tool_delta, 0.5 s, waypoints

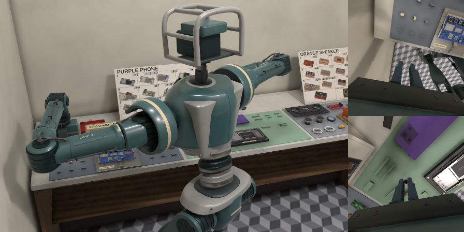R 186 883 1589, 0 100 1, 96 1 -30, 10. L -404 797 1178, 1 100 -1, 96 0 27, 18. Base. Camera 953, 0 48 88, 100 -1 0

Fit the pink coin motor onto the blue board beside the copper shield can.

R371354494500500471490 L500500500 B500500500
